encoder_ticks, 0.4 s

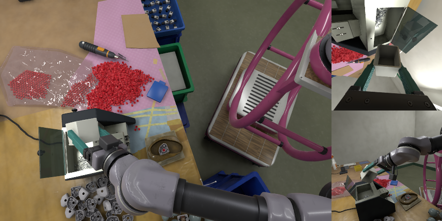R joints -5 91 -79 79 31 36 94, 764 -660 977, -15 -86 -49, 63 -47 62, 59. Camera 760 -444 1505, -28 -9 -96, -47 88 5
1993,3089,1147,2943,2404,2453,3120,59

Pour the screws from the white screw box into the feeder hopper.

2033,2864,1341,3102,2538,2274,2994,50
